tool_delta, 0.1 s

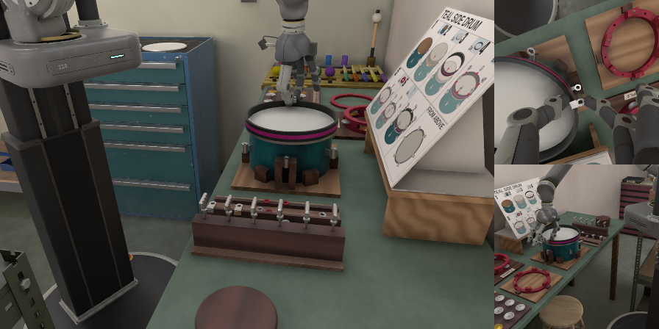R 124 313 1000, 4 100 6, 54 -7 84, 23, tips 0 -24 176, 30 105 172, 0 22 178, -30 101 174. Base. Camera 468, -1 47 88, 100 2 0

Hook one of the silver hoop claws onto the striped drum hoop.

R500501502500500500485t500505498i500500500m500494497r500500500 B500500500
